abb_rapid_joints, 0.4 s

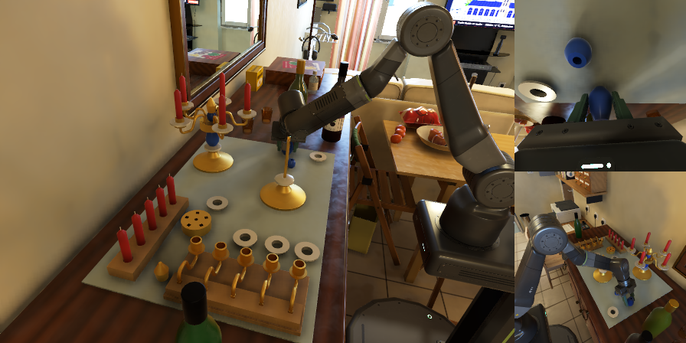R joints 0 46 84 -38 53 -74, 623 -161 29, 7 -50 -87, 99 15 -1, 43. Torso joints 513. Base. Camera 503 825 563, 18 -82 -54, -97 -25 4
MoveAbsJ [-0.1,45.8,83.5,-38.4,53.0,-74.2], vmax, fine, tool0;
g_MoveTo 42.8;
Set_torso [513.4];
Set_base [0.0,0.0,0.0];

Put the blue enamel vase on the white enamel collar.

MoveAbsJ [-0.8,43.7,83.7,-37.7,54.1,-75.3], vmax, fine, tool0;
g_MoveTo 38.9;
